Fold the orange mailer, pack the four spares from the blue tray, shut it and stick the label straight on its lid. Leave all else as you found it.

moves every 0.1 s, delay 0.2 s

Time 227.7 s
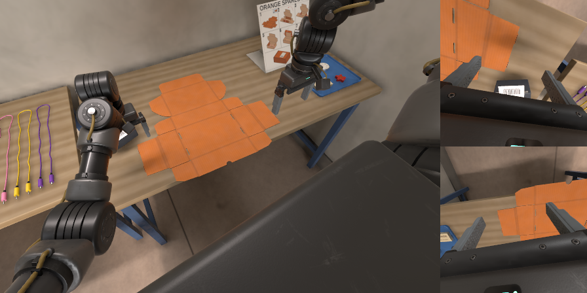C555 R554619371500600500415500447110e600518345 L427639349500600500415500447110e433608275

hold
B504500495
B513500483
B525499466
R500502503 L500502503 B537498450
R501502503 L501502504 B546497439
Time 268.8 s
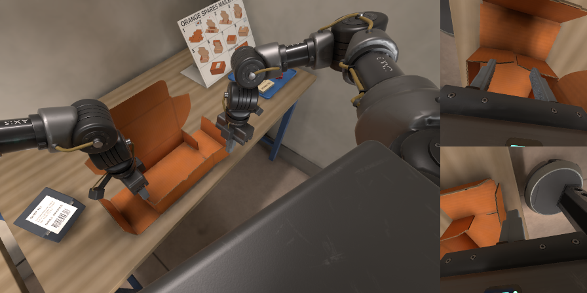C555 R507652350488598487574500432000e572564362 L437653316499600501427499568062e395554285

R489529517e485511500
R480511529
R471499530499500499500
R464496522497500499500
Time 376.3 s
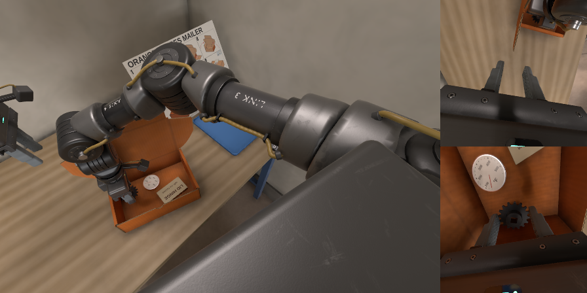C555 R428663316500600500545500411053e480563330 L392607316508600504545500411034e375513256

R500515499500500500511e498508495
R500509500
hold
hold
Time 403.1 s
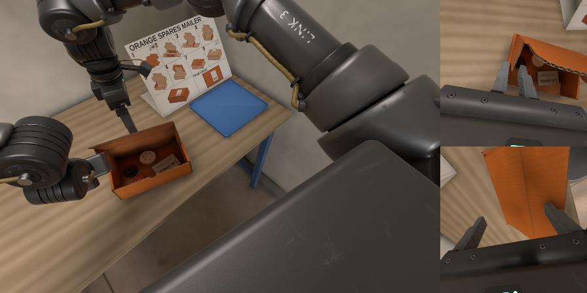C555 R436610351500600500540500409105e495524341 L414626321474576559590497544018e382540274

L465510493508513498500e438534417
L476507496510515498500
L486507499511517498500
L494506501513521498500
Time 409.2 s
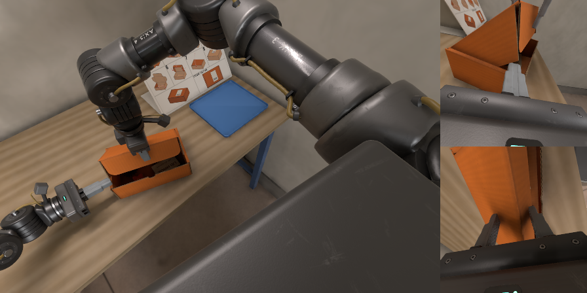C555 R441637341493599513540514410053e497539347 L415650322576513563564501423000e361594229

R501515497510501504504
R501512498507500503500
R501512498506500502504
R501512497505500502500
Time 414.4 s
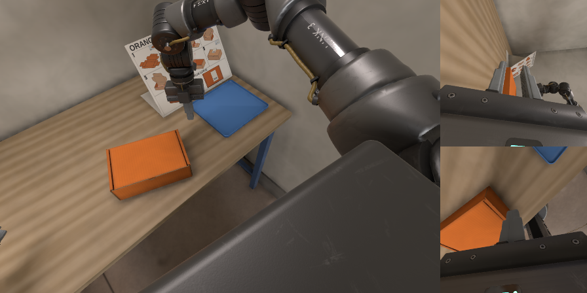C555 R474635372507598484600494502000e520537358 L361638282501509600533406508027e358586172

L483503483494487485500
L484504483493488485500
L483504482493488485500
L483504483494488485505
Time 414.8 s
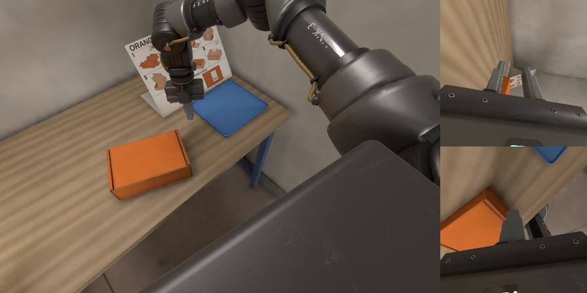C555 R474635372507598484600494502000e520537358 L354640275486520597509403521031e358581167

L484504483494488485500
L484504483493488486500
L485503482493488485500
L485504482493488485504
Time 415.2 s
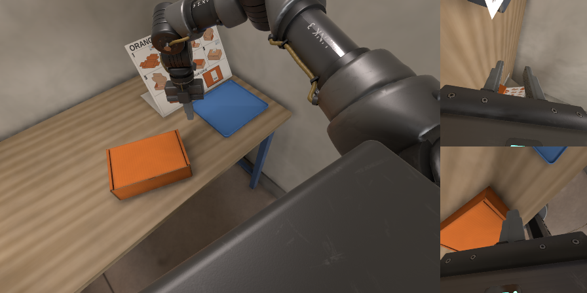C555 R474635372507598484600494502000e520537358 L347641268476532591484406529036e358574163

L484504482493488485500
L485504482493488485503
L485504482493488485500
L486504482494489486500
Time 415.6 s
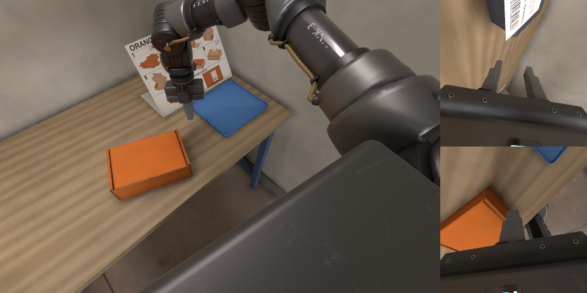C555 R474635372507598484600494502000e520537358 L341643261469547583459415533043e357567159

L488503485495491488500
L492502489496493491500
L496501494497496495500
hold
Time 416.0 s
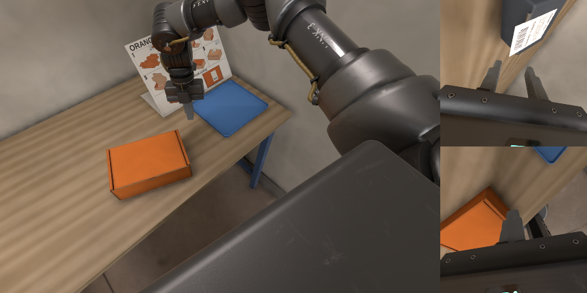C555 R474635372507598484600494502000e520537358 L335645254468559574439427532043e358560157

L500500500
hold
hold
L497504502
L493509504
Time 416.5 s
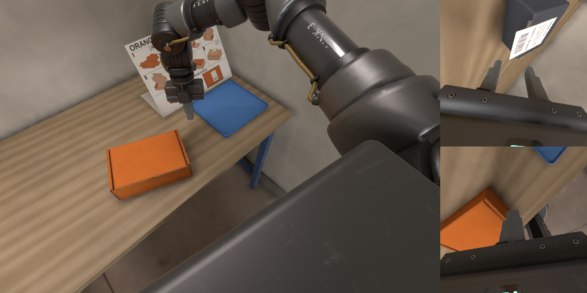C555 R474635372507598484600494502000e520537358 L335645253468561572437429532043e358559156

L488515506
L486518507
L485514507
L485506507
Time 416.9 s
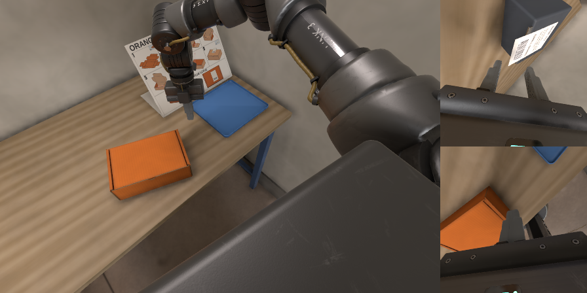C555 R474635372506598484600494502000e520537358 L331649255468561572437429532043e357562158

L484501507
L487499507500500500481
L494496504
L500493500
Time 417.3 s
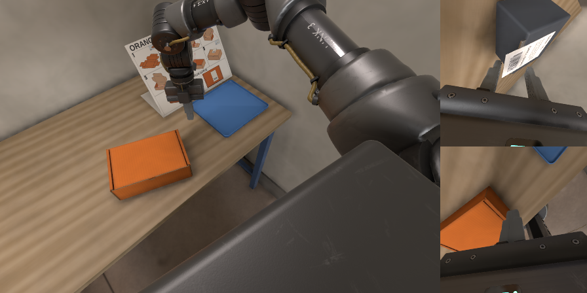C555 R474635372507598484600494502000e520537358 L325652258468561572437429532043e356566161

L502494499
L502497499
hold
L500500500500500500476
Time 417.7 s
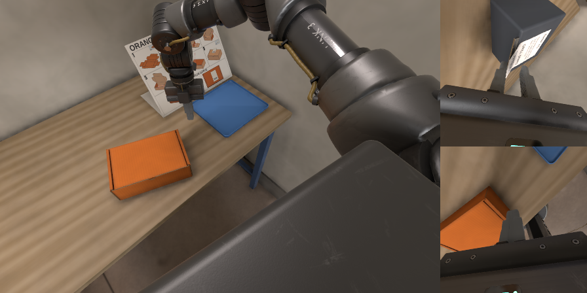C555 R474635372507598484600494502000e520537358 L324650258468561572437429532024e356566161

L500500500
hold
hold
hold
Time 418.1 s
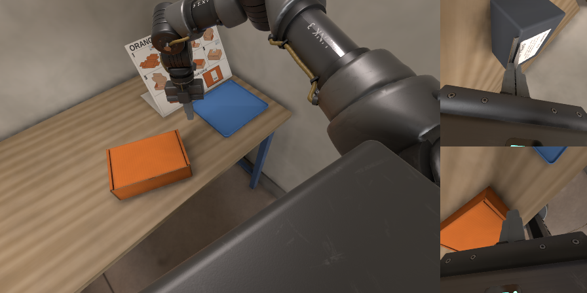C555 R474635372507598484600494502000e520537358 L324650258468561572437429532000e356565161

hold
L501499500
L500496500
L500491500
L498485501
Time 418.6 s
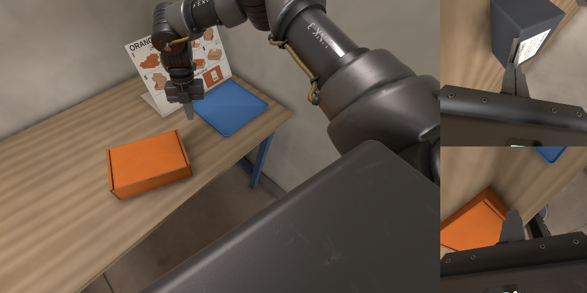C555 R474635372507598484600494502000e520537358 L324650258468561572437429532000e356565161

L497481502
L494478502
L493479503
L492479504
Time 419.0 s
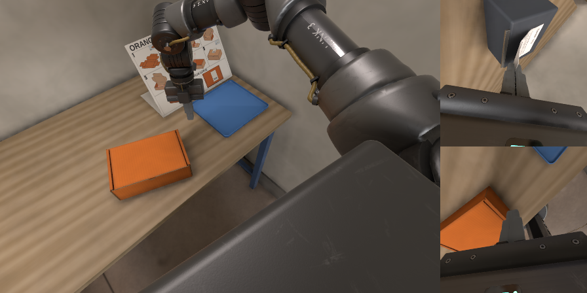C555 R474635372507598484600494502000e520537358 L324645259468561572437429532000e356562160

L492478505
L494472504
L497469502
L499478500
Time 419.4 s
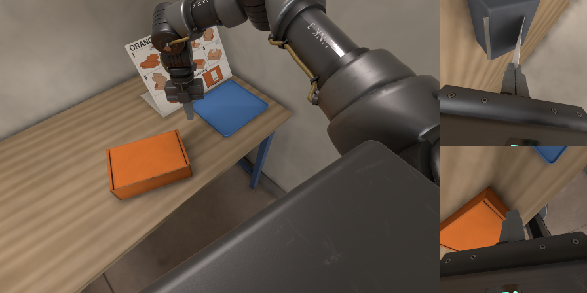C555 R474635372507598484600494502000e520537358 L321636260468561572437429532000e357559159

hold
L500499500
hold
hold
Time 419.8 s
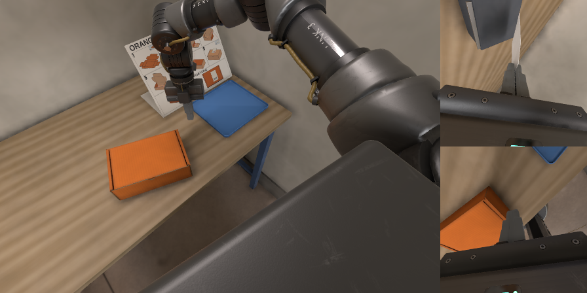C555 R474634372506598484600494502000e520537358 L320627260468561572437429532000e357555157

L510500506500502500500
L521500514500504500500
L535500524500506500500
L543500530499507500500
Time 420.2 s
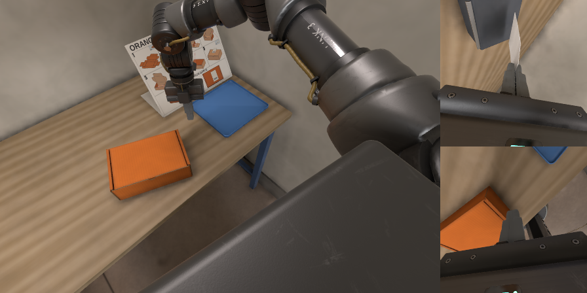C555 R474635372507598484600494502000e520537358 L321627261468561572437429532000e357555157

L549500533499508499500
L550500534499509499500e492515522
L549500533499509499500
L548499533499508499500
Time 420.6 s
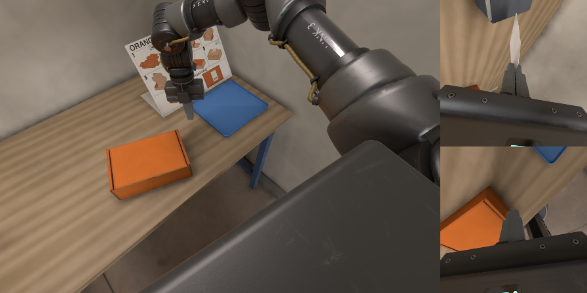C555 R474635372507598484600494502000e520537358 L337627272476562574440430539000e355560162

L549500533499508499500
L549500533500508499500
L549500533500509500500
L549500533499509499500
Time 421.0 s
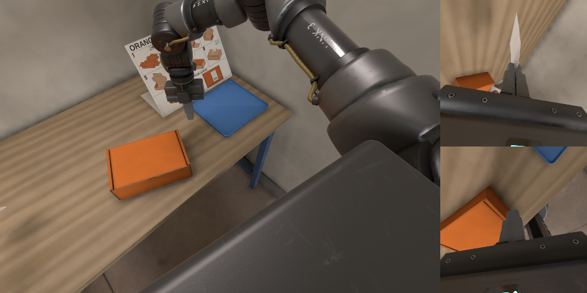C555 R474635372507598484600494502000e520537358 L357627286485563576444431547000e352567173

L550500533499509499500e497516546
L549500533499508499500
L549500533499508500500
L549500533499508499500
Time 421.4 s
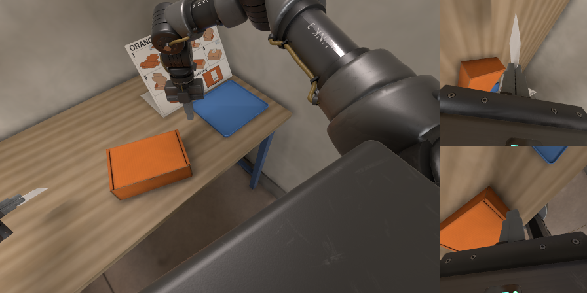C555 R474635372507598484600494502000e520537358 L377628300495564577450432553000e351576190

L549500532499509499500
L549500532499509499500
L549500532499508499500e512507553
L549499532500508499500e517505553
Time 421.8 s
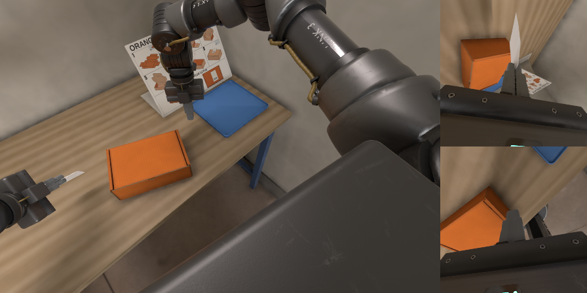C555 R474635372507598484600494502000e520537358 L398628313505565576456433560000e353582211

L549499532500508500500
R499499499 L549500532499509500500
R490498497 L549500532499509499500
R479497494 L548500531499508499500
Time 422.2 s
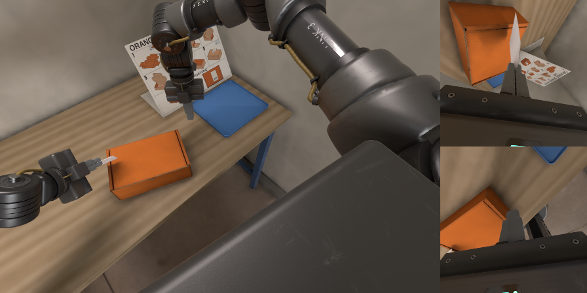C555 R474635372507598484600494502000e520537358 L418628326514565574463434565000e359585232

R465497489 L545504529499507499500
R455497485 L539509525500507499500e526505532
R451501482 L524518513
R453507480 L509524502500502500500
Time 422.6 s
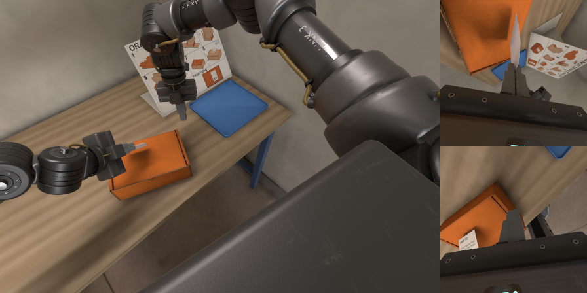C555 R467634370506598484600494502000e513538355 L437628339523566571470435570000e370587251

R457516477 L502525493
R461521475 L502521492
R470521479 L502516493
R479516485 L502511495
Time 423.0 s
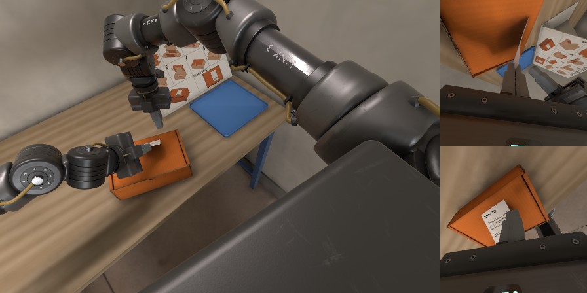C555 R448636362507598484600494502000e495543345 L444637342527567570473436572000e375592254

R489509493 L502506497
L501502499
hold
hold
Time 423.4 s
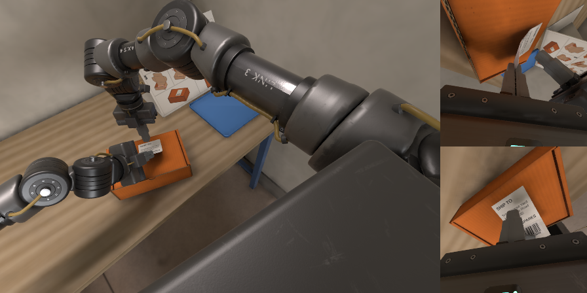C555 R438643355507598484600494502000e485551337 L445642340527566570473436572000e376596251

hold
hold
L500499499
hold
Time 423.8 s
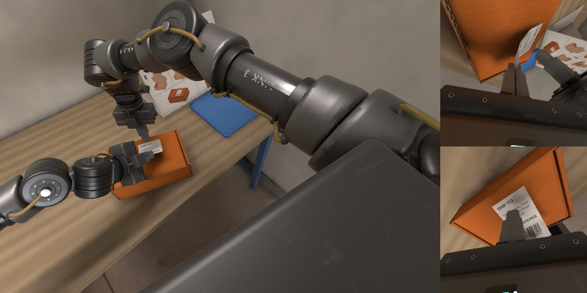C555 R438643355506598484600494502000e485551337 L445642340527566570473436572000e376596251

hold
hold
R501506496
R502512493
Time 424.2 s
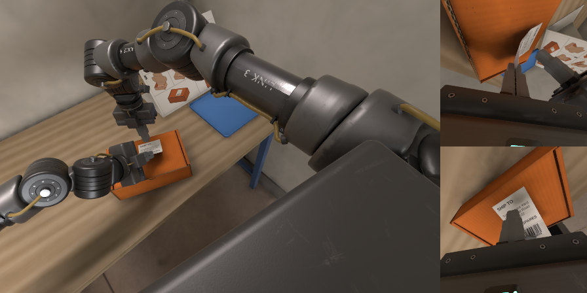C555 R438643355506598484600494502000e485551338 L445642340527566570473436572000e375596251

R503516494
R502515498
R500514500
R499511500
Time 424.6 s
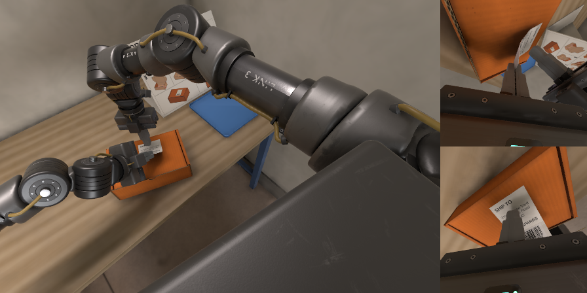C555 R439647353507598484600494502000e486553338 L445642340527566570473436572000e375596251

R500508499
R500506500
hold
hold
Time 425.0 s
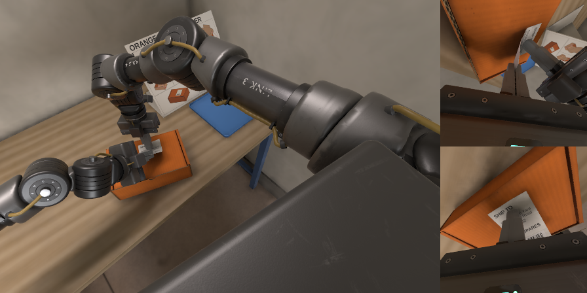C555 R439652353506598484600494502000e485556337 L444642340527566570473436572000e376596251

hold
L500500500
hold
R501504501
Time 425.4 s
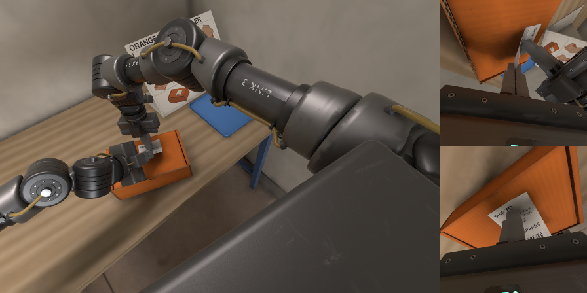C555 R438652353506598484600494502000e485557337 L444642340526566570473436571000e375597251

hold
L500500500
hold
hold
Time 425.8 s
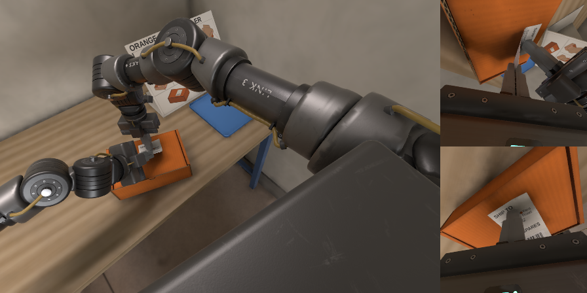C555 R438652354506598484600494502000e485557337 L444642341527566570473436571000e376597251

hold
L500500501
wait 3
L500501500500500500516
hold
hold
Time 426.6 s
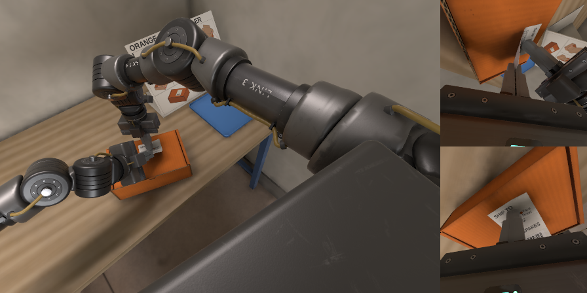C555 R438652354506598484600494502000e485557338 L444642341527566570473436571000e376597251

L500500501
hold
hold
hold
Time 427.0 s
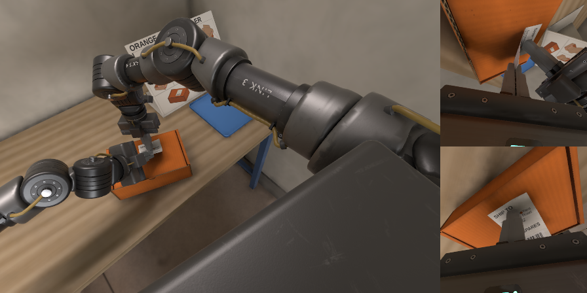C555 R438652354506598484600494502000e485557338 L444642341527566570472436571000e376597251

hold
hold
hold
L499500500
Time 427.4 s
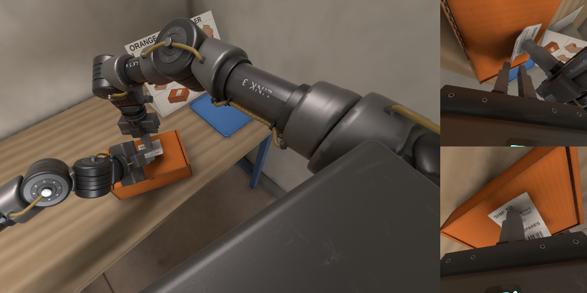C555 R438652354506598484600494502000e485557338 L444642341527566570473436571016e376597251

L498495495
L497489489
L496485481
L497484475
L507496470
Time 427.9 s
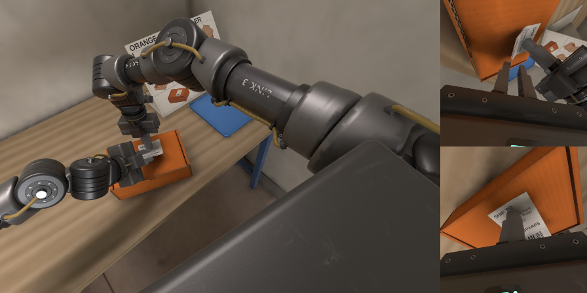C555 R438652354506598484600494502000e485557338 L444640338527566570473436571016e374596250

L520512467500500500497
R501504500500500500500 L528523465
L529526466
L521531479e514531480
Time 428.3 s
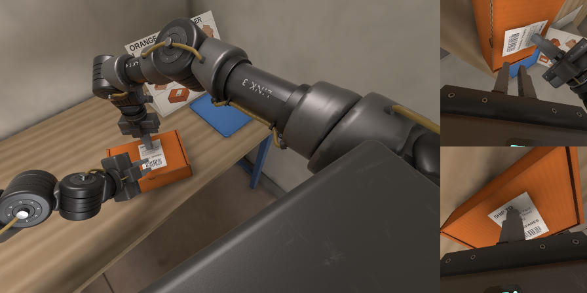C555 R439652354506598484600494502000e485557338 L447638326527566570472435571016e372597245

L511536494
L500537508
L495534515
L494522517
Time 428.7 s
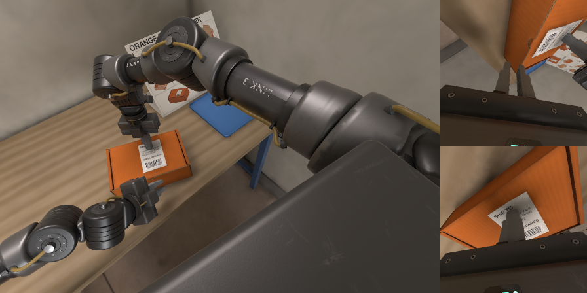C555 R438652354506599484600494502000e486557338 L455651317527566570473436571013e377610237

L495512513
R502504497 L497504507
R504505493 L499501503
R507505484
